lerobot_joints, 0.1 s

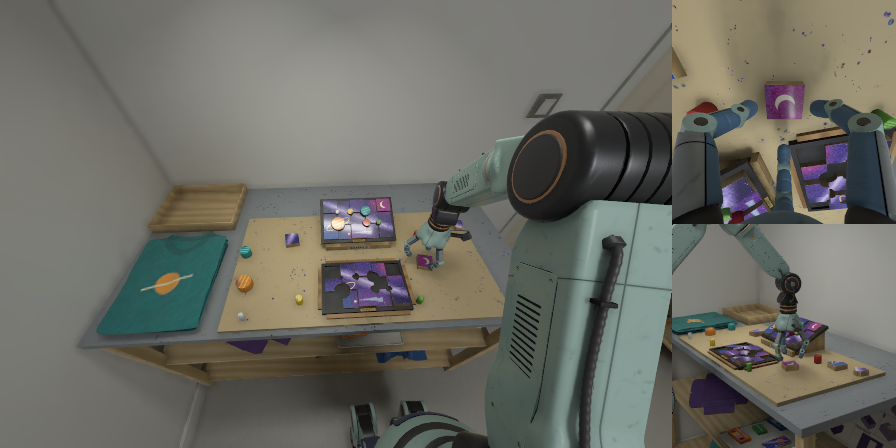R joints 13 28 105 3 40 -151, 461 -107 63, 0 0 -100, -72 69 0, 68, tips 0 -42 147, 36 21 146, -37 21 146. Torso joints 270. Base. Camera 52 205 678, 68 -4 -74, -6 -100 0
{"j1.pos": 12.6, "j2.pos": 27.6, "j3.pos": 104.7, "j4.pos": 2.7, "j5.pos": 39.6, "j6.pos": -150.9, "grip.pos": 48, "thumb_x.pos": 0.0, "thumb_y.pos": -42.1, "thumb_z.pos": 146.7, "index_x.pos": 36.3, "index_y.pos": 20.7, "index_z.pos": 146.5, "middle_x.pos": -36.7, "middle_y.pos": 21.1, "middle_z.pos": 146.4, "t1.pos": 269.5, "forward.pos": 0.0, "left.pos": 0.0, "turn_left.pos": 0.0}

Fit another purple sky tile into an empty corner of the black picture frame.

{"j1.pos": 12.5, "j2.pos": 27.9, "j3.pos": 104.8, "j4.pos": 2.6, "j5.pos": 39.3, "j6.pos": -150.8, "grip.pos": 48, "thumb_x.pos": 0.0, "thumb_y.pos": -42.4, "thumb_z.pos": 146.7, "index_x.pos": 36.6, "index_y.pos": 20.8, "index_z.pos": 146.5, "middle_x.pos": -37.1, "middle_y.pos": 21.2, "middle_z.pos": 146.4, "t1.pos": 269.5, "forward.pos": 0.0, "left.pos": 0.1, "turn_left.pos": 0.0}
